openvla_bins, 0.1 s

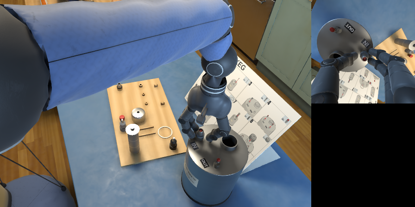R 136 85 742, -1 68 73, -88 -35 32, 28, tips 0 -26 177, 15 25 179, -15 25 178. Base. Camera 845, 0 -68 -73

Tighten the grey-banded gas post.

128 128 128 128 102 100 47 128 128 128 128 128 128 128 128 128 128 128 128
